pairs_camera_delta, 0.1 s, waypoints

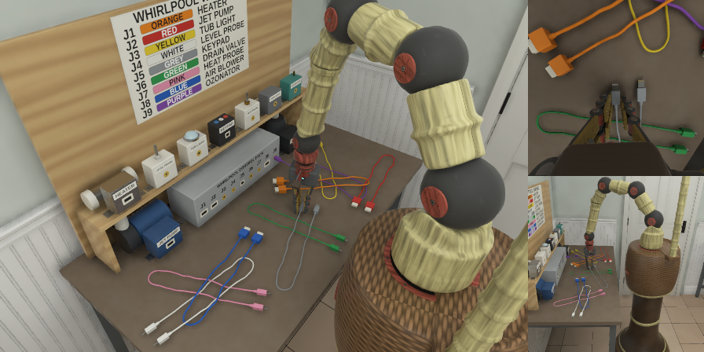R 129 106 1306, 1 77 64, 94 22 -28, 16. Base. Camera 1777, -1 -77 -64

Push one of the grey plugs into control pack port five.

position x=+0 y=-13 z=-11 rotation rx=-0.2 ry=-0.1 rz=+0.0 grip=-16
